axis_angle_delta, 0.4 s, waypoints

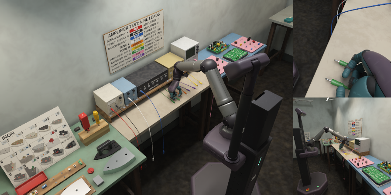R 546 -33 813, -36 -11 -93, 9 98 -15, 8, tips 17 30 106, 18 64 108, 6 43 74, -10 40 66, -21 39 60. Base. Camera -483 1051 2113, 60 -46 -65, -65 -76 -6

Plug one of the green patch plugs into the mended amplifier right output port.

position: -0.4 0.1 -1.6; gripper: 0.8; thumb: 0.0 0.0 0.0; index: 0.0 0.0 0.0; middle: 0.0 0.1 -0.1; ring: 0.0 0.0 0.0; little: 0.0 0.0 0.0
base: 0.0 0.0 0.0
